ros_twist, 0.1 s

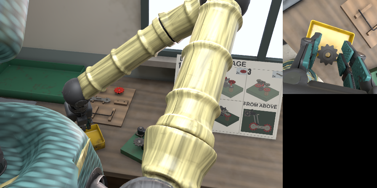R 570 96 130, 34 21 -92, 52 -85 0, 45. Camera -182 -251 897, 77 12 -62, 15 -99 -1

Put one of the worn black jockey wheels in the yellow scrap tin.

twist: {linear: {x: 0.043, y: 0.083, z: -0.146}, angular: {x: 0.00, y: 0.00, z: 0.00}}
gripper: {position: 0.035}
